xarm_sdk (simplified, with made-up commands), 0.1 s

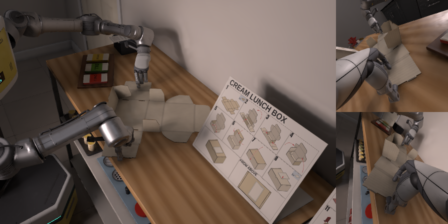R 666 -240 7, 0 9 -100, 2 100 9, 32, tips 14 16 122, 17 81 124, 7 47 80, -11 44 71. L 655 217 7, 1 -10 -100, -6 99 -10, 32, tips 14 -16 122, 17 -81 123, 7 -47 80, -10 -44 71. Base. Camera 929 -1182 920, -8 79 -60, 99 10 0
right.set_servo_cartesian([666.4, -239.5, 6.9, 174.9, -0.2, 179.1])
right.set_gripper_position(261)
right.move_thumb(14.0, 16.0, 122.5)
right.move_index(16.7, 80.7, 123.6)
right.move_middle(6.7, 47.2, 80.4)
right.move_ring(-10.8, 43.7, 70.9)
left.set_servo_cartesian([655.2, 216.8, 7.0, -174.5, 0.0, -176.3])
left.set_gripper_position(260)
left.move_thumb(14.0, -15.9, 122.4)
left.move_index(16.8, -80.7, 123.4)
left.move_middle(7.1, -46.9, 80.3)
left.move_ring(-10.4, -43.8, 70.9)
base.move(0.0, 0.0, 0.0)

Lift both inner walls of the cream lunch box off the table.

right.set_servo_cartesian([666.9, -236.0, 5.6, 174.1, -0.3, 179.5])
right.set_gripper_position(135)
right.move_thumb(16.0, 27.6, 122.6)
right.move_index(16.3, 80.1, 123.5)
right.move_middle(6.7, 47.4, 79.9)
right.move_ring(-10.8, 43.7, 71.0)
left.set_servo_cartesian([656.3, 214.1, 5.9, -173.7, 0.0, -176.6])
left.set_gripper_position(132)
left.move_thumb(16.0, -26.4, 122.9)
left.move_index(16.7, -80.1, 123.4)
left.move_middle(7.1, -46.9, 80.4)
left.move_ring(-10.4, -43.8, 71.0)
base.move(0.2, 0.0, 0.0)
